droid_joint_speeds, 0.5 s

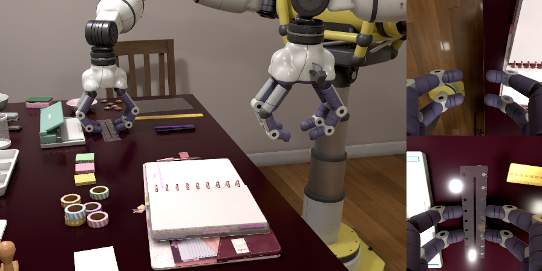R joints 104 31 -125 75 -70 67 57, 841 -360 747, 0 0 -100, -93 36 0, 43, tips 29 -35 210, 29 34 210, -29 34 210, -29 -34 210. L joints 110 45 -110 99 -74 82 19, 700 340 890, -3 -4 -100, 86 -51 0, 48, tips 29 36 211, 29 -37 210, -29 -37 210, -29 37 210. Torso joints 544. Camera 1571 991 1267, -62 -71 -34, -76 65 1

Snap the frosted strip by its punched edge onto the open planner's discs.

[0.09, 0.02, 0.04, 0.02, 0.03, 0.10, -0.01, 0.86, 0.000, 0.000, 0.000, 0.000, 0.000, 0.000, 0.000, 0.000, 0.000, 0.000, 0.000, 0.000, 0.00, 0.00, 0.00, 0.00, 0.00, 0.00, 0.00, 0.76, 0.000, 0.000, 0.000, 0.000, 0.000, 0.000, 0.000, 0.000, 0.000, 0.000, 0.000, 0.000, 0.000]
